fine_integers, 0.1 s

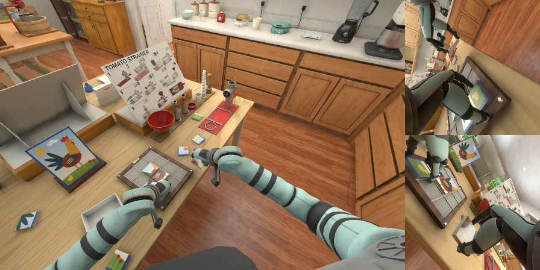R 490 -103 77, 35 0 -94, 67 70 25, 32, tips 12 7 105, 12 67 105, 5 37 53. L 406 65 25, 23 22 -95, -69 72 0, 43, tips 12 -1 104, 13 -76 106, 5 -37 61. Base. Camera 103 -20 645, 67 -17 -72, -23 -97 1
48954,-10287,7678,10898,25878,1899,3213,1188,743,10458,1246,6696,10503,525,3737,5318,40619,6473,2510,-10627,26317,1796,4314,1208,-56,10443,1275,-7567,10558,510,-3694,6112,0,0,0

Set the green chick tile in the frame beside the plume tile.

48961,-10268,7689,10896,25877,1890,1670,1197,1946,10374,1347,5551,10347,527,3745,5318,40613,6480,2462,-10633,26311,1766,4389,1408,-56,10443,1280,-7619,10555,510,-3684,6225,3,7,-4
